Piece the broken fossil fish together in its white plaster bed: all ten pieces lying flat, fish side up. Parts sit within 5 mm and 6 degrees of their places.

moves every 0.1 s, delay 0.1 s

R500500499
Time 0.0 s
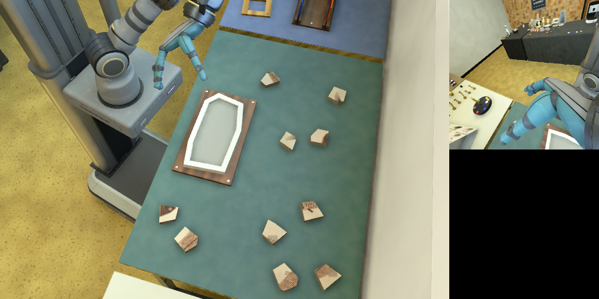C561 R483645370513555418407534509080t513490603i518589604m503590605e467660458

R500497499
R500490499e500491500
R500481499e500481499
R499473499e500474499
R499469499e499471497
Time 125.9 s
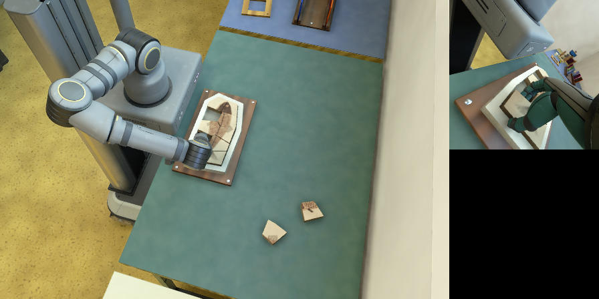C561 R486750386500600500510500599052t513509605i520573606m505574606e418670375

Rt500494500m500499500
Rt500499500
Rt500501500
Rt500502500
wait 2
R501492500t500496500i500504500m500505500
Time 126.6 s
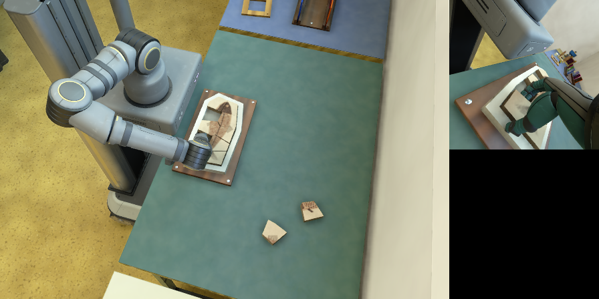C561 R486751386500600500510500599057t513504605i520574606m505574606e418670374

R502484500t500494500i500506500m500507500
R505476498500504500500
R510474495500510500500
R518481490500518500500
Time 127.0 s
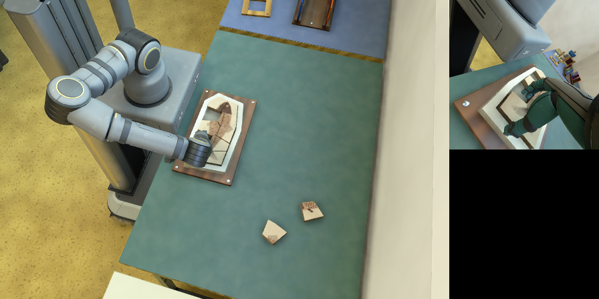C561 R487745386500600500512500599069t513498605i520580606m505580606e418667376

R527490485501527500500
R535496481501535500500e504501498
R540499478500541500500e507500497
R544500477500544500500
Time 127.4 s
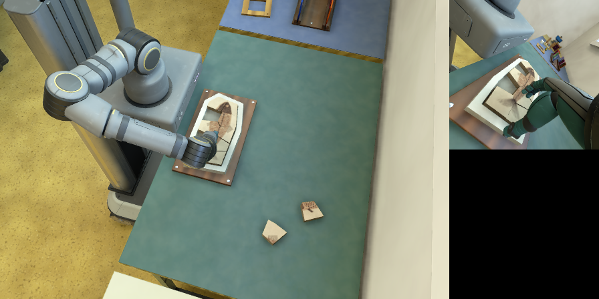C561 R496742381499600501542500591070t513498605i520580606m505581606e419666376

R545500476500545500500
R545500476500545499500
R545500476499546499500
R546499476499546499500
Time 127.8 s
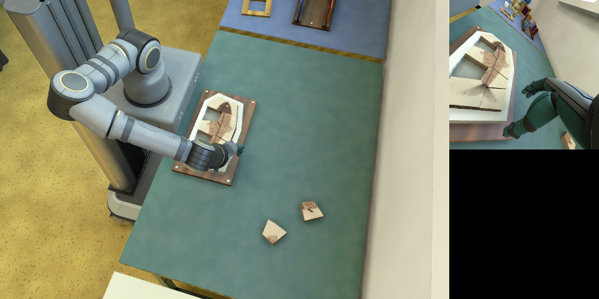C561 R510742373499600501580500559070t513498605i520580606m505581606e424661375

R546500476499546500500
R546500476500546500500
R545500476499546500500
R545500476499545499500
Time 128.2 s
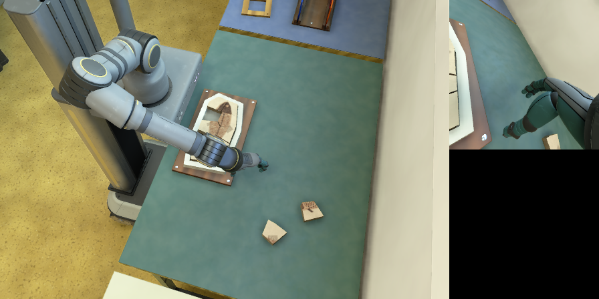C561 R524742365499600502599501511070t513498605i520580606m505581606e440650378

R544499476498544499500
R543498477498543499500
R541496477498541499500
R541495477498540499500
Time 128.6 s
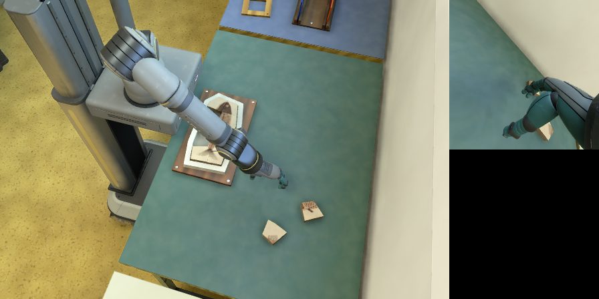C561 R538744358498600502593502463070t513498605i520580606m505581606e467640390

R540494477498540499500
R541496477498540500500
R543500476497542500500
R545505477497542500500
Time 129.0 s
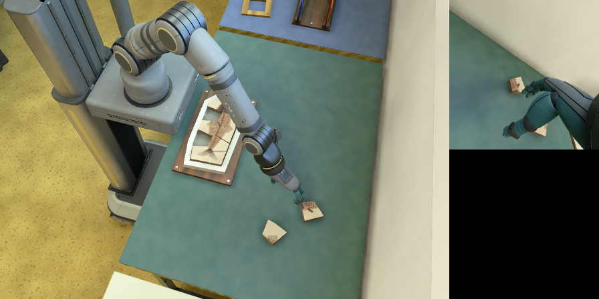C561 R550743350499600503567503426070t513498605i520580606m505581606e491645408

R543509480497539500500
R537512484497533500500
R527512489498524500500
R517511493498516500500
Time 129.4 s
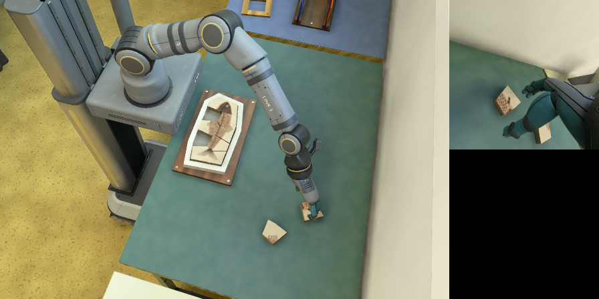C561 R563747343500600502530501405070t513498605i520580606m505581606e506664418

R509509497499509500500
R504507499
hold
hold
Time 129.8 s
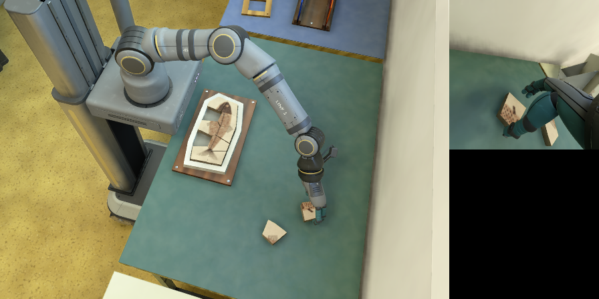C561 R567750342500600501520500402070t513498605i520580606m505581606e508670418

hold
R499500499
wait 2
R498500499
hold
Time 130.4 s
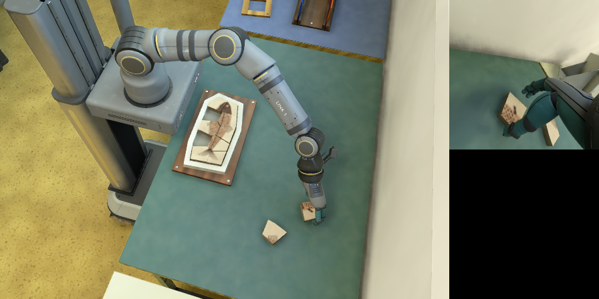C561 R566750342500600500520500402070t513498605i520580606m505581606e508670418

hold
hold
R500507499t500501500m500499500
R500515499t500505500i500496500m500496500
R500517499
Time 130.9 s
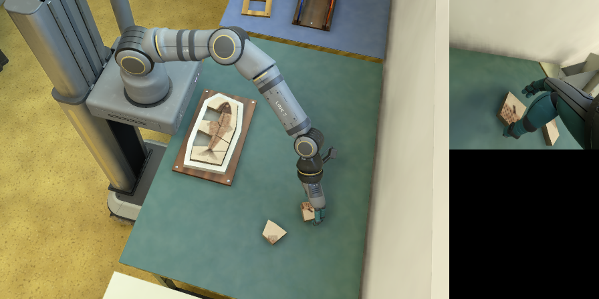C561 R566751342500600500520500402069t513498605i520580606m505580606e508671417

R500513499t500505500i500496500m500496500
Rt499504500i500496500m500495500
Rt499505500i500496500m500495500
Ri500496500m500495500
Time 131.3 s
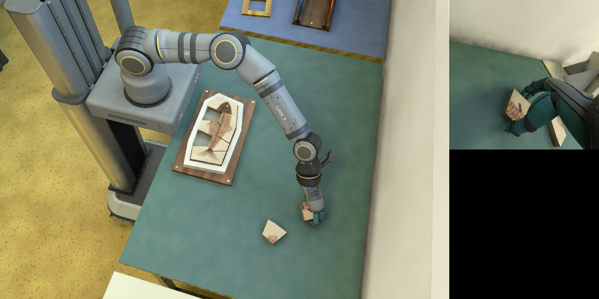C561 R566755342500600500520500402057t513504605i520574606m505574606e509673417

R500500500t500504500i500496500m500495500
Rt500504500i500496500m500495500
Rt500499500i500496500m500499500
Ri500496500
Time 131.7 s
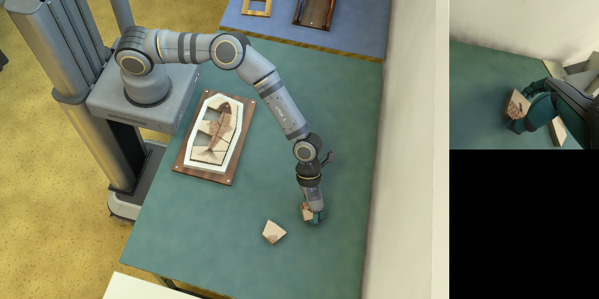C561 R566755342500600500520500402050t513507605i520570606m505570606e509673417

Rt500503500i500499500m500498499
Rt501513500i500497500m500494499
Rt501520498i500494499m500491498
Rt501521497i499492499m500490498
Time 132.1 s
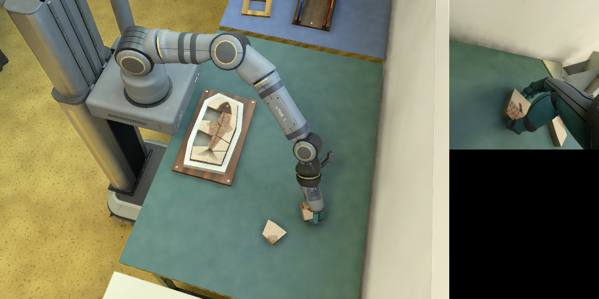C561 R566755342500600500520500402047t513509605i520569605m505569605e509673417

Ri499490499m500489498
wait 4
R500499500
hold
hold
R500491500
R499483501500501500500
R495474506500504500500
R488470513500510500500
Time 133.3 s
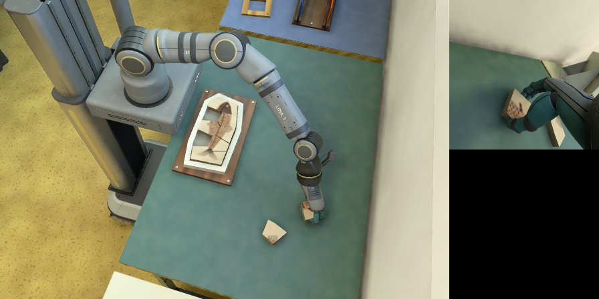C561 R566752342500600500519500402047t513509605i520568605m506569605e508670418

R477470525501519500500
R465473536502527500500
R455482547503536500500
R447490555503542500500
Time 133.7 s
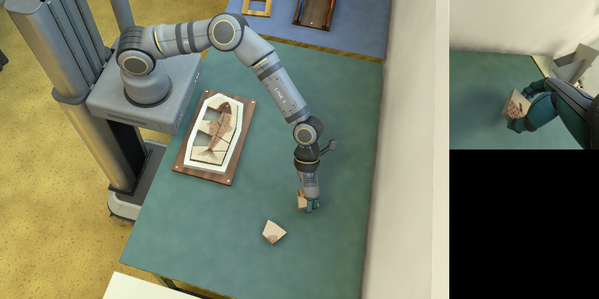C561 R559743351501600502498502400047t513509605i520568605m506569605e507662430

R443496560503545500500
R441498561503547500500
R440499562503548500500
R440500562503548499500
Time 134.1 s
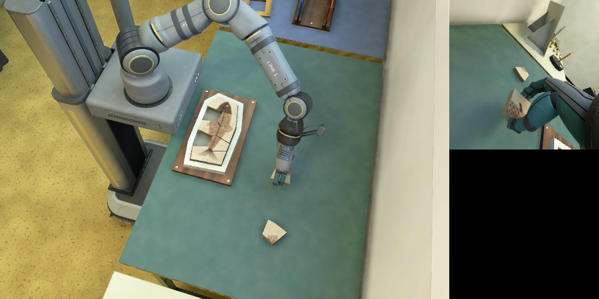C561 R541742370504600504450505413047t513509605i520568605m506569605e503657446

R439500562503548499500
R439500562502548499500
R440500563502547499500
R440500563502547498500
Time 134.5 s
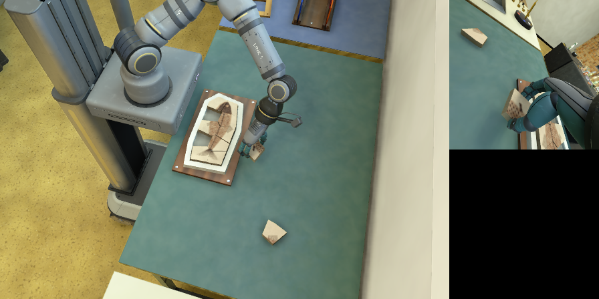C561 R522742391509600503413509451047t513509605i520568605m506569605e495651457

R440500563502547498500
R441501562501547498500
R447501556501543499500
R454501548501537499500
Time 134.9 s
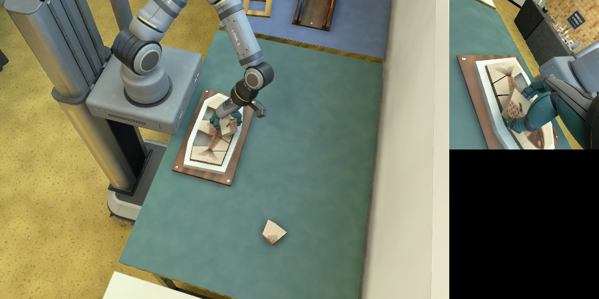C561 R503742411513599499401513501047t513509605i520568605m506569605e483643463

R466501536501528499500
R476501525500520499500
R486503514500511500500
R493504506
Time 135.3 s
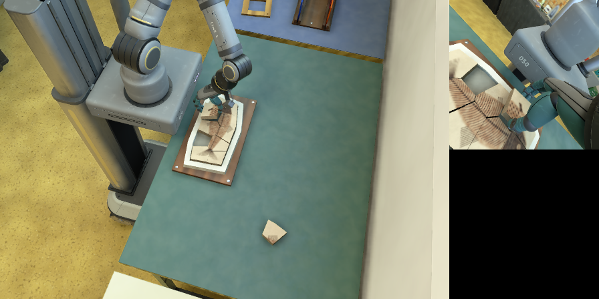C561 R492742423514599495406515531047t513509605i520568605m506569605e475639465

hold
hold
hold
hold
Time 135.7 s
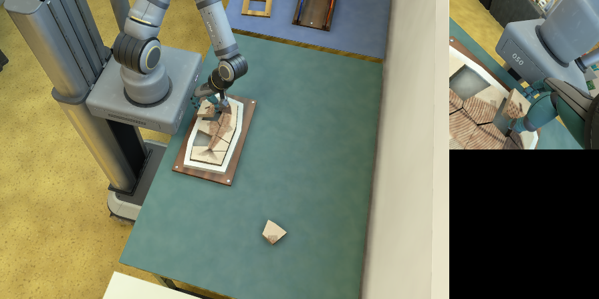C561 R491743424513599495407514534047t513509605i520568605m506569605e475639465

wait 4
R501500499
R501502499
R501504499501501500500
R501506499
R502505498501500499500
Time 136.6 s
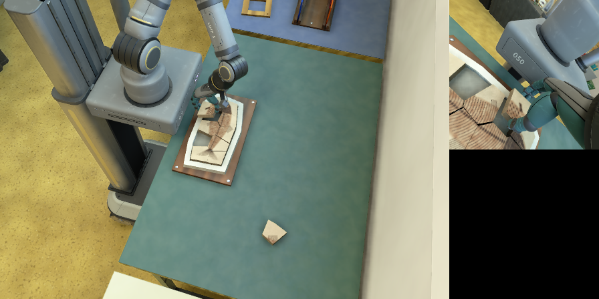C561 R491745424513599495407514534047t513509605i520568605m506569605e477640465

R504505498
R506504498
R507504498
R507503497
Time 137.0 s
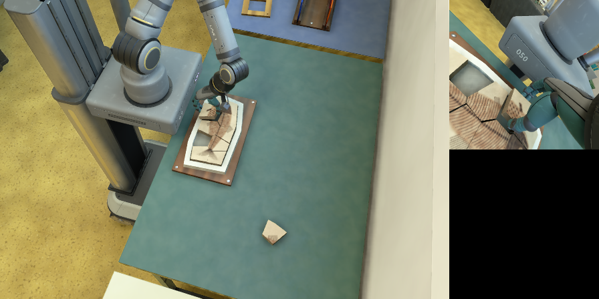C561 R493746424514599496407515534047t513509605i520568605m506569605e479641464

R505504497
R503505498
R501506499
R500506499
